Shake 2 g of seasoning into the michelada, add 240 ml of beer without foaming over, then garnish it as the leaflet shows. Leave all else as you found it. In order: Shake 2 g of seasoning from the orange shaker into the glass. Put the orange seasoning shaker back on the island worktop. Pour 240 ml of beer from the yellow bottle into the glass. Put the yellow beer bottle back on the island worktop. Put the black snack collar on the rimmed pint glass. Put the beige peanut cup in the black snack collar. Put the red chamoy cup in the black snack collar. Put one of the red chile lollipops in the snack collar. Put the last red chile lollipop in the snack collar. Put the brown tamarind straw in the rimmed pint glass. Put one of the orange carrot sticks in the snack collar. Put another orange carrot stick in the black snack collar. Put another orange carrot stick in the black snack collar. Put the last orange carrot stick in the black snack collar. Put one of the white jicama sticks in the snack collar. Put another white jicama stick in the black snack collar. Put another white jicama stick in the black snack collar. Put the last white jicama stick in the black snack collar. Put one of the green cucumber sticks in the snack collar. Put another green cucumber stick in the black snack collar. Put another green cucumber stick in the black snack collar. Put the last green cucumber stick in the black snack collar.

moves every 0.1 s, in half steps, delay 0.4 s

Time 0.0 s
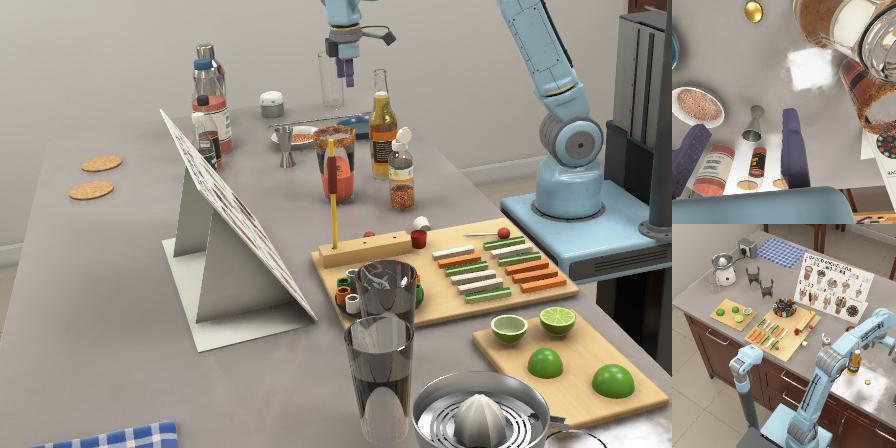C526 R499630691501600500523499403072e579575690

hold
B500505500
B500517500
B500532500
B500544500
B500550500
B500550500
B500543499
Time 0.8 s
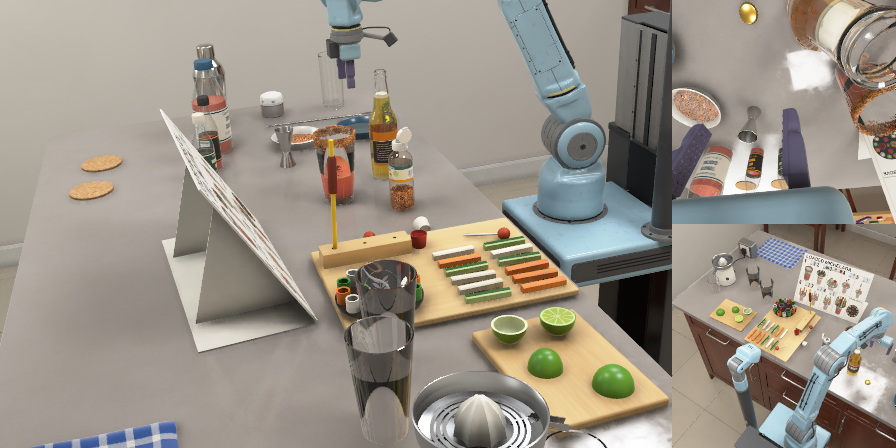C526 R501630682501600499523499403072e581575683

B500531499
B500514500
hold
hold
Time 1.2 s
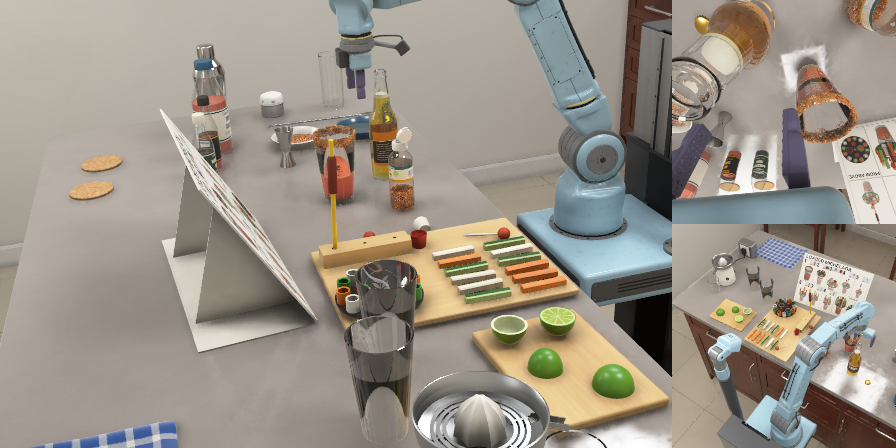C526 R505630664501600500523500403072e585575663

hold
hold
hold
R499500489505510506500
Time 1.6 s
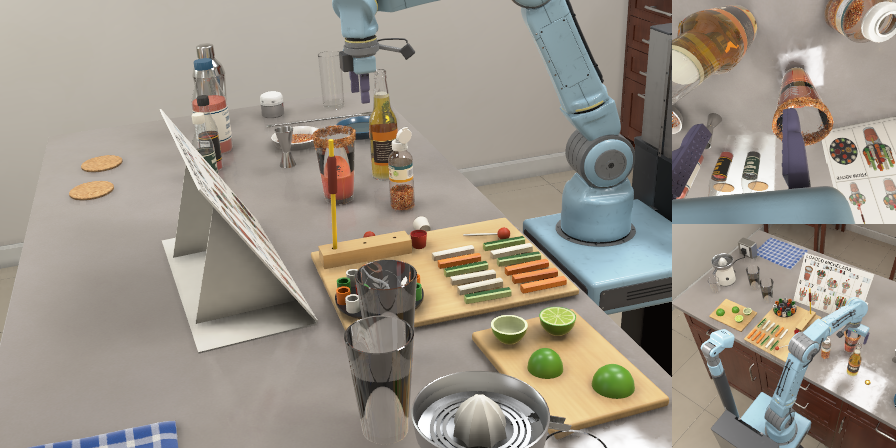C526 R506630661501600500523499403072e586575660

R497502477512520514500
R500504464519530519500
R500508460523538527500
R503510458523540531500
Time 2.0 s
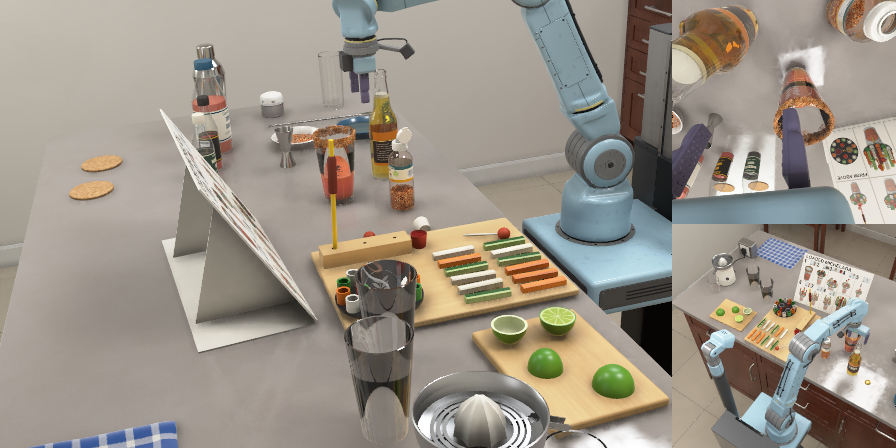C526 R506630660499600501520501402072e587575659

R508512462522540534496
R511512465521540536500
R513510464519540537496
R514506461519540537500
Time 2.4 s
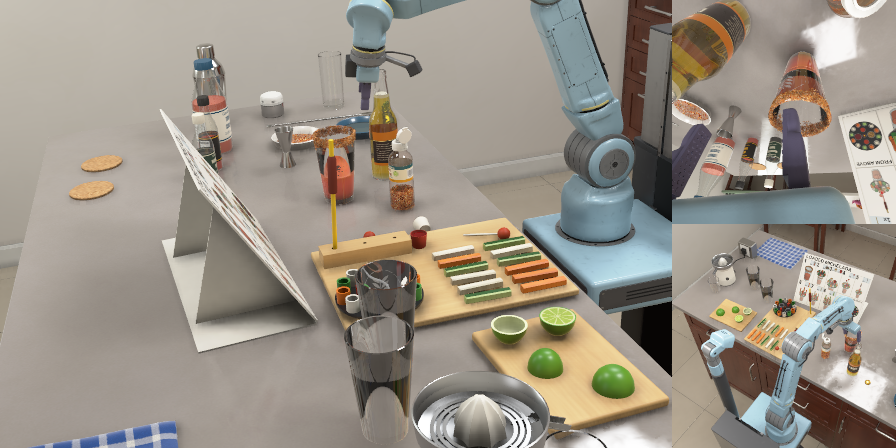C526 R506632651481596522488520403072e594573654

R514504461519540537500
R516502460519542537500
R516500460518542536500
R516500456518542536500
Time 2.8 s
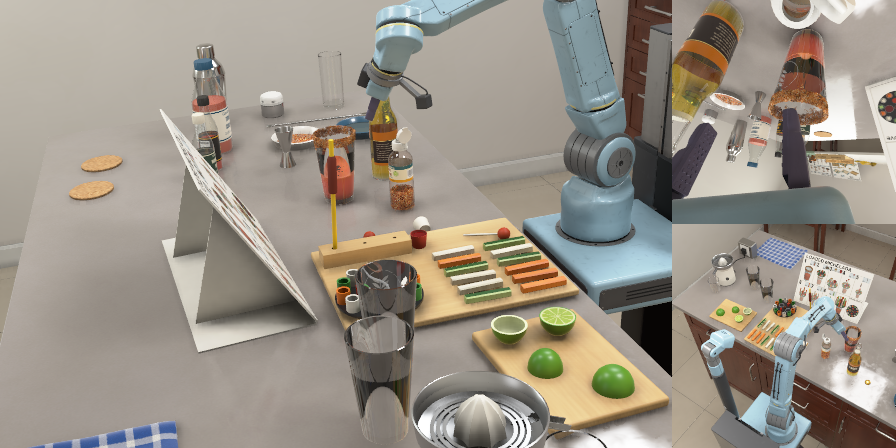C526 R509634644466583544455527415066e599571649

R518500452518540536497
R524508450520542535497
R525524453520542535500
R517552467521542532500
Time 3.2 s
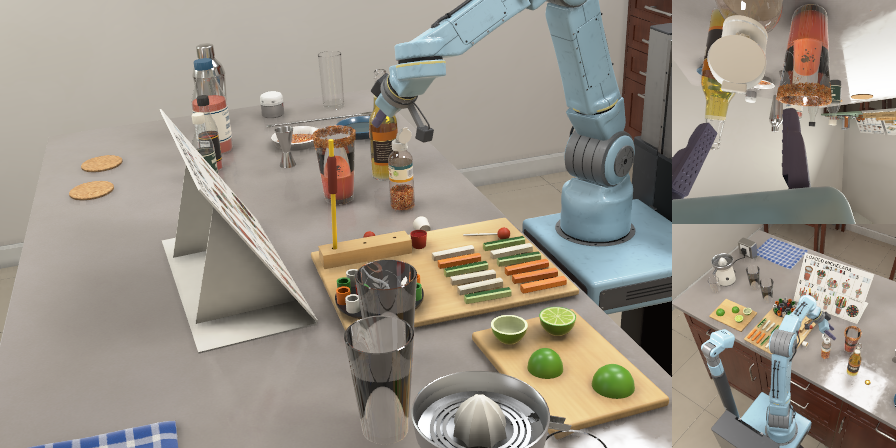C526 R512633635463565566425521438066e598573640

R505570484519542528500
R492562502515532521500
R488536515509520513500
R490514516504510507500
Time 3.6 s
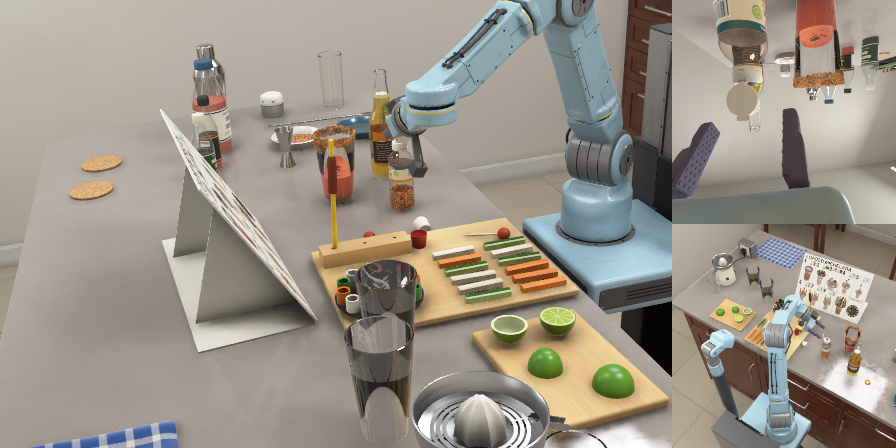C526 R516639627471548583408509463063e592580625

hold
hold
hold
hold
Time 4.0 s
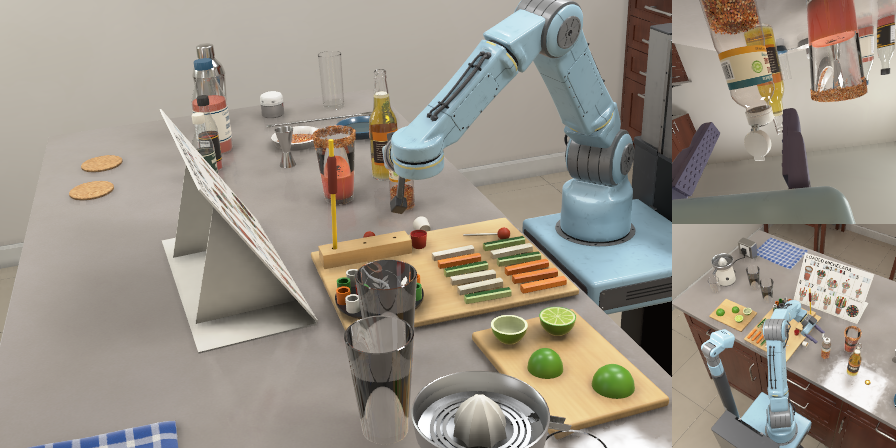C526 R514648628482537591402500480063e585588616

R499508516
R499518532
R494530546
R493538548
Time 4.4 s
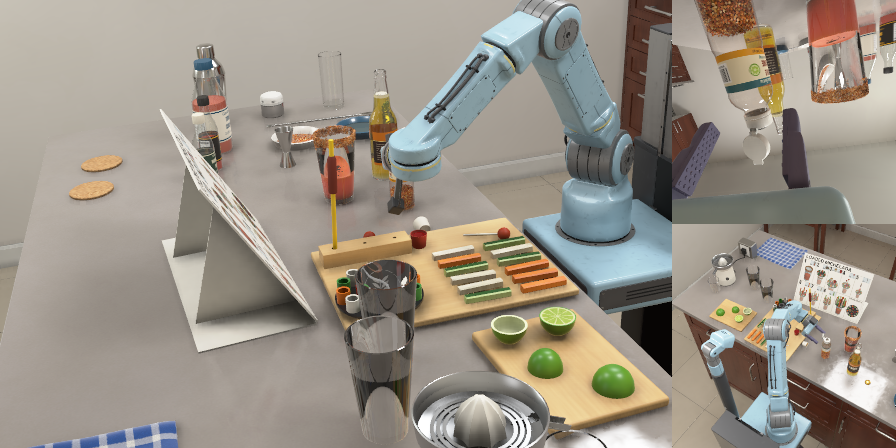C526 R514648628482538591402500480063e585588616

R494536541
R498528530499500498487
R501516515
R505504506500500500475
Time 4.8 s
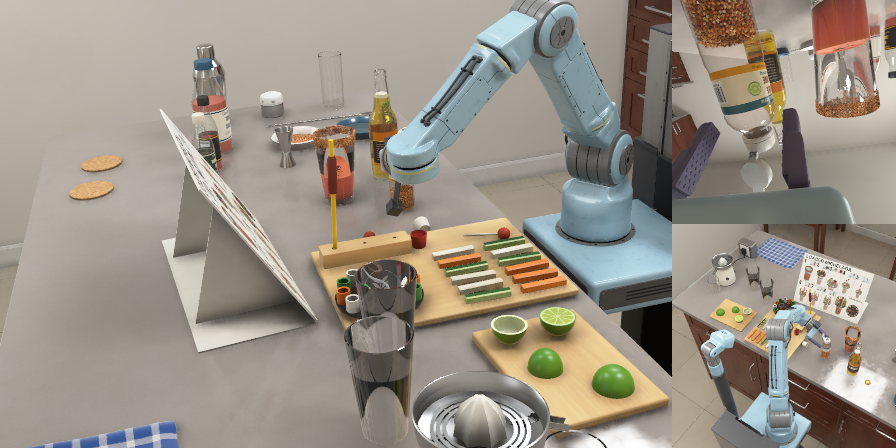C526 R513654637481537591402500480063e582588619

R507500501
R507500501
hold
hold
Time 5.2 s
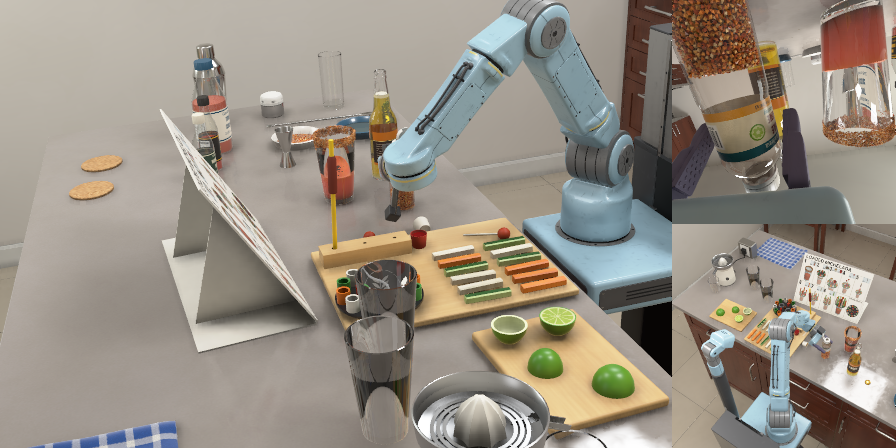C526 R514657641482537591402500480063e581588620

hold
hold
hold
hold
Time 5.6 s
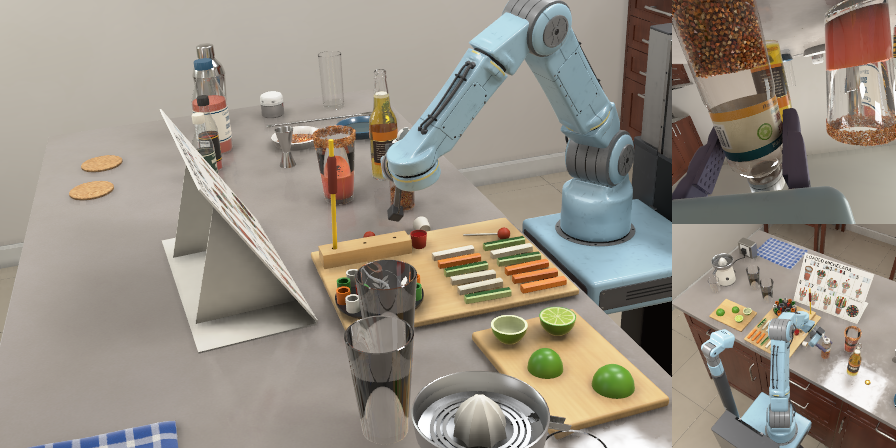C526 R514657641482537591402500480048e581587620

R501476502501500497500e505490513
R500456504502500495500
R502456517505498484500
R503468528508494471500
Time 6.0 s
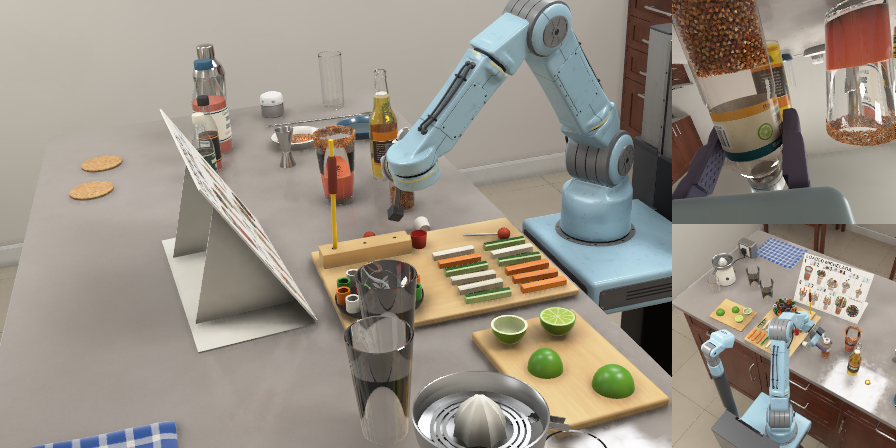C526 R514657641482537591402501480048e581587620

R505478540509494466500
R506484546511494465500
R505488549511494465500
R504488552511496465500
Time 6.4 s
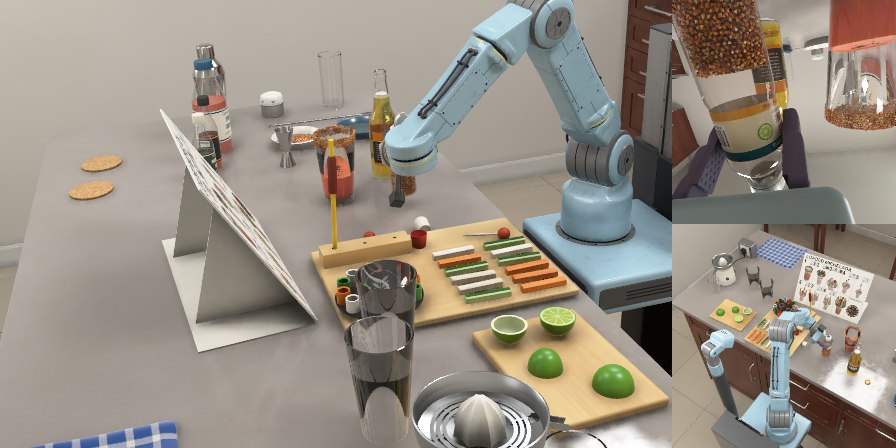C526 R515649644484537592403513478048e584584624

R504490552511496465500
R502490548511494465500
R500488543509494466500
R497486538509494466500
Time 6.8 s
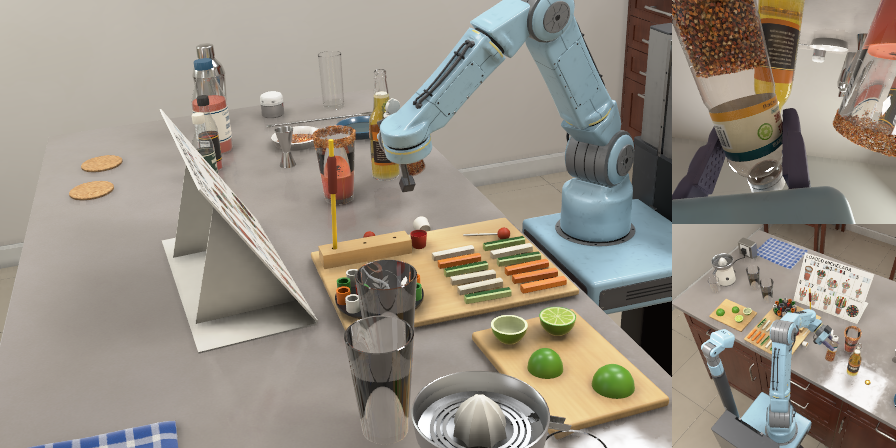C526 R516646655490533594411540476048e584582628

R491484527511496465500
R488482515511496465500
R486484503512498467500
R489486497512500467500
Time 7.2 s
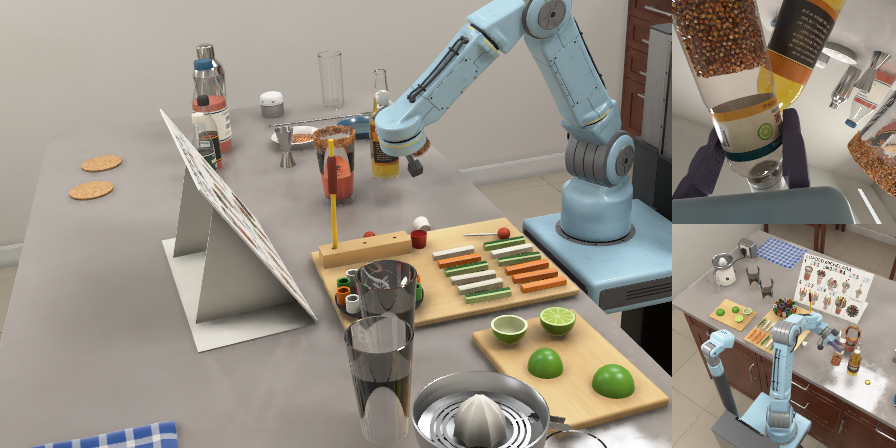C526 R516644665494529596426563476048e583582630

R491492496511500474500
R495494498507500483500
R497496499504500491500
hold
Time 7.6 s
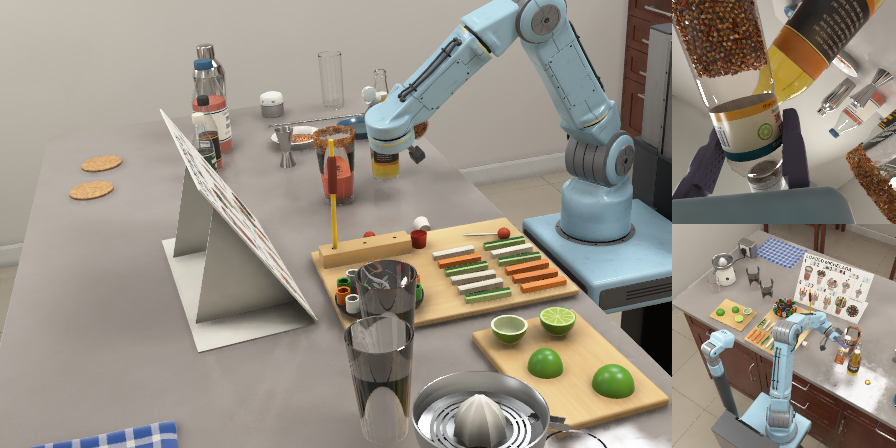C526 R514640666499522598446582481048e580584628

hold
hold
hold
hold
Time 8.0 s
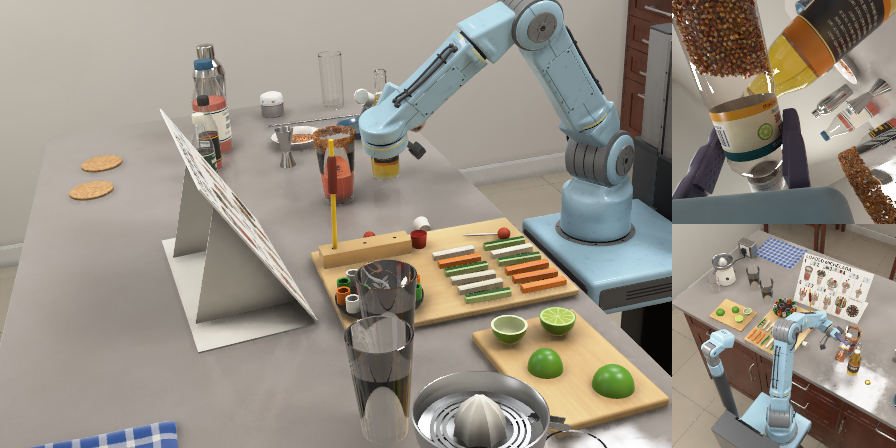C526 R513640666501519598453587484048e579586626

hold
hold
hold
hold
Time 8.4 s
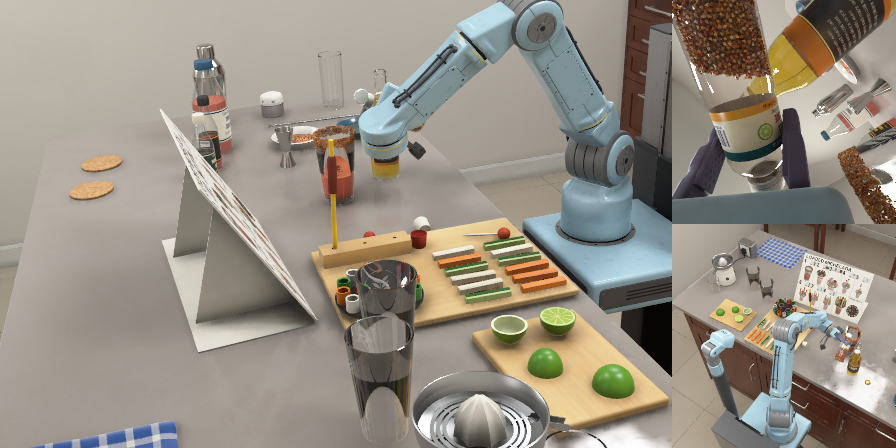C526 R513640666501519598453587484048e579586626

hold
hold
hold
hold
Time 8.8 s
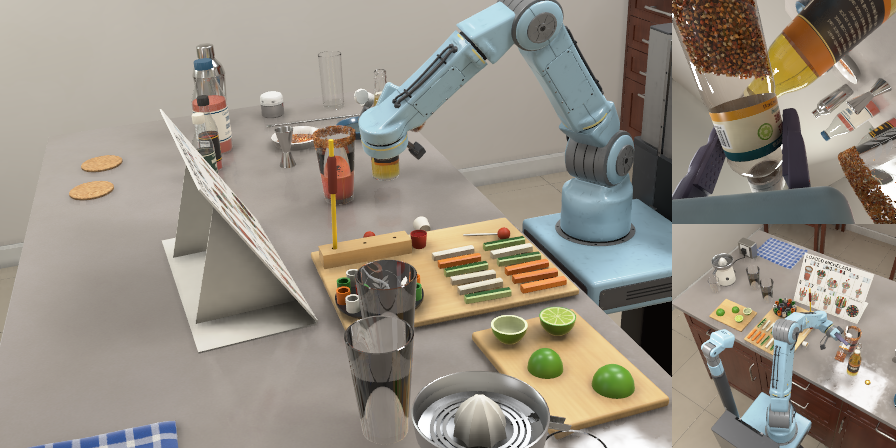C526 R513640666501519598453587484048e579586626

hold
R497496499503500492500
R495492498505500484500
R492488497510500475500
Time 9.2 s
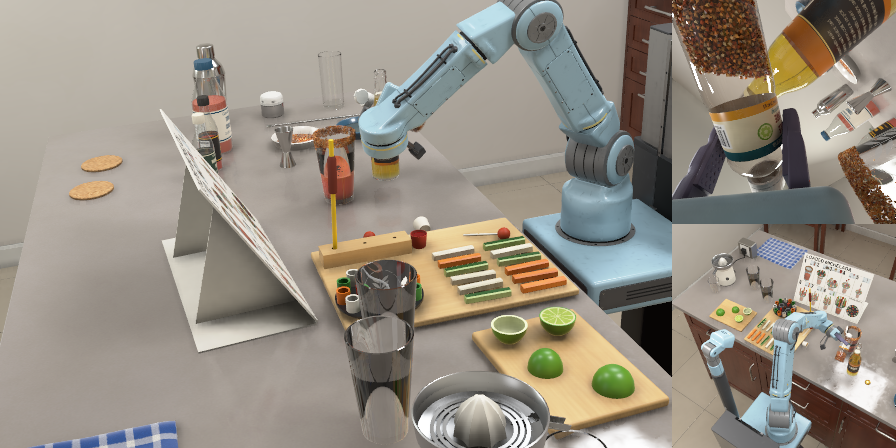C526 R513640666501519598453587484048e579586626

R492484497513500469500
R488482495512500467500
R488482495511500465500
R487482496513500464500
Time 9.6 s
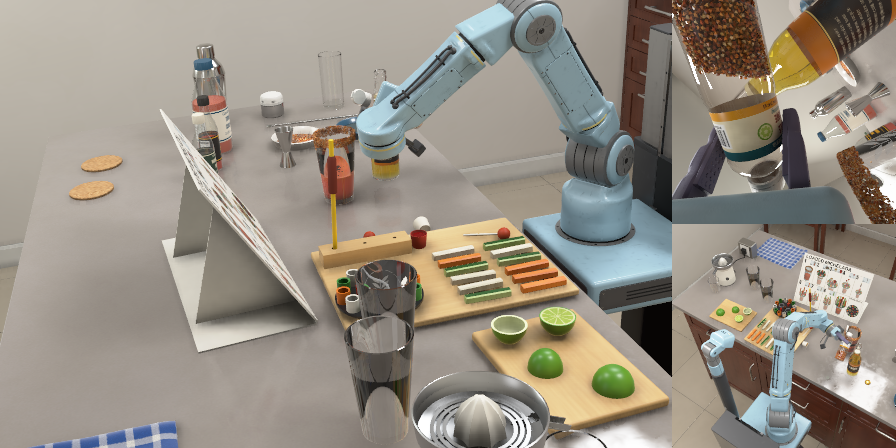C526 R511638666503514599465593488048e578587624

R487480496514500466500
R489480497514500466500
R491480496514500466500
R491480496513500464500
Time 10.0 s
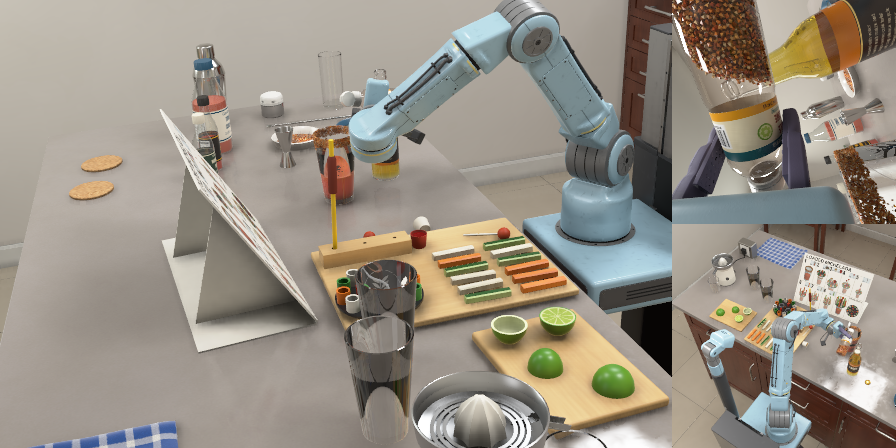C526 R509634665505506600488599495048e576590620

R491480496511500465500
R489480497514498466500
R487482496514500466500
R486484494512500467500
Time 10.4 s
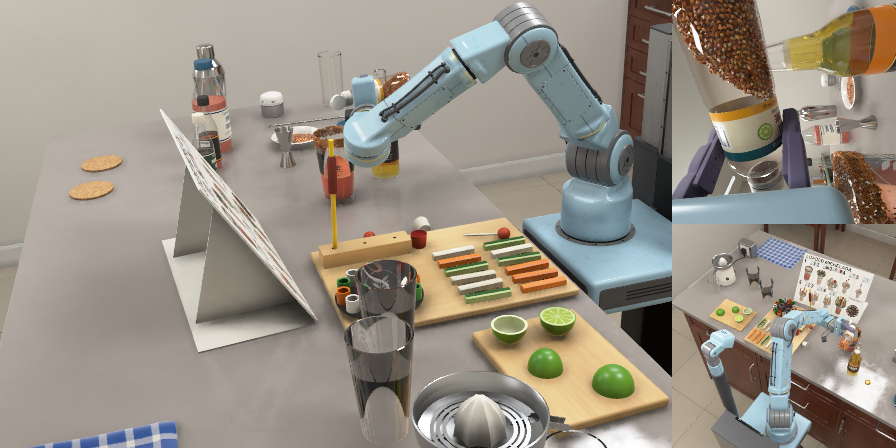C526 R507630664506495600514599504048e575594616

R486486494510500468500
R489488497510500475500e496506497
R495490498509500482500
R520480508
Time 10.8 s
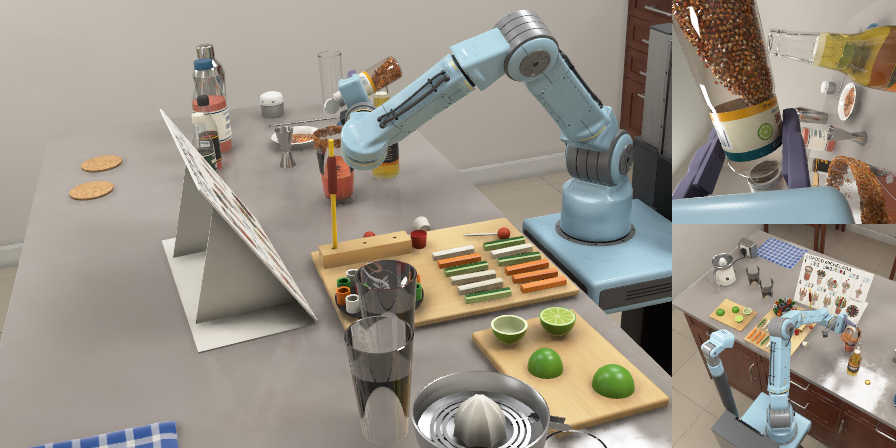C526 R504626663503485599539591513048e575596613

R536474513501498497500
R509494504
R473518491
R488508495
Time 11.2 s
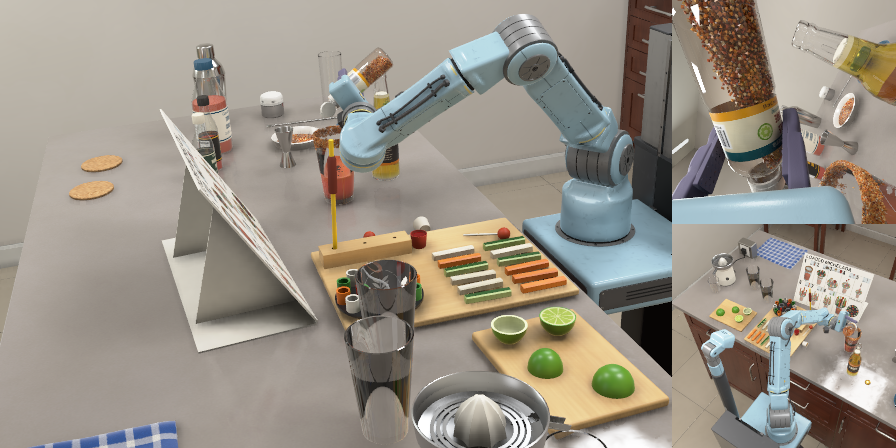C526 R504623663500479598552584518048e576595612

R527482509
R512492505
R473518491
R489506497
